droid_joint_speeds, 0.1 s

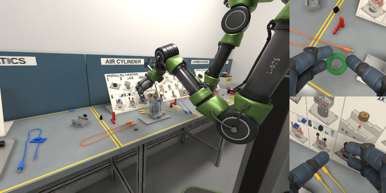R joints 21 8 126 47 -99 87, 570 -307 241, 62 -11 -77, -18 -98 0, 23, tips 0 -20 146, 12 19 147, -12 20 147. L joints -27 5 128 25 -91 93, 520 -18 223, 66 -5 -75, -27 -95 -17, 21, tips 0 20 146, 12 -15 145, -12 -21 147. Torso joints 648. Base. Camera 331 616 388, 25 -93 -29, -96 -26 3

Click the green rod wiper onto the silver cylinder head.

[0.00, 0.00, 0.00, 0.00, 0.00, 0.00, 0.82, 0.000, 0.000, 0.000, 0.000, 0.000, 0.000, 0.000, 0.000, 0.000, -0.25, 0.26, -0.20, 0.37, -0.29, -0.21, 0.96, 0.000, -0.022, -0.011, 0.000, 0.012, -0.014, 0.000, 0.018, -0.010, 0.000, 0.000, 0.000, 0.00]
